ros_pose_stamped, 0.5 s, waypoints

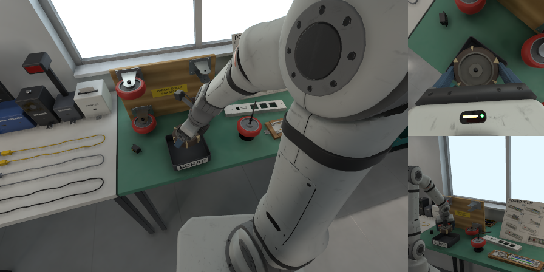R 429 187 109, 23 35 -91, 83 -55 0, 100. Camera -1 146 633, 62 -3 -78, -5 -100 0
pose: {position: {x: 0.4290, y: 0.1873, z: 0.1093}, orientation: {x: -0.860, y: -0.463, z: -0.191, w: 0.103}}
gripper: {position: 0.1001}

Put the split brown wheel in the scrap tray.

pose: {position: {x: 0.4278, y: 0.1902, z: 0.0884}, orientation: {x: -0.841, y: -0.497, z: -0.185, w: 0.112}}
gripper: {position: 0.0901}
